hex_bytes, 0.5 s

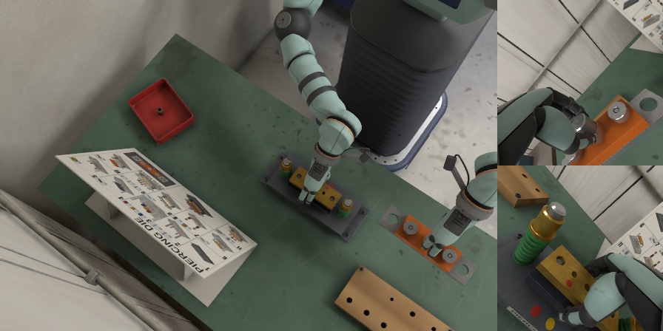R 89 1250 377, 0 100 0, -61 0 -79, 48, tips 13 10 105, 18 70 105, 4 71 105. L 304 1061 211, -5 100 -6, 61 8 79, 16, tips 12 -25 104, 19 -55 105, 3 -52 105. Base. Camera 1303, -6 94 33, 100 6 0

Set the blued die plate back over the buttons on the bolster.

8047FB89280080080098B800800800800800800800800800800800800800800800FE4800800800800800800800800800800800800
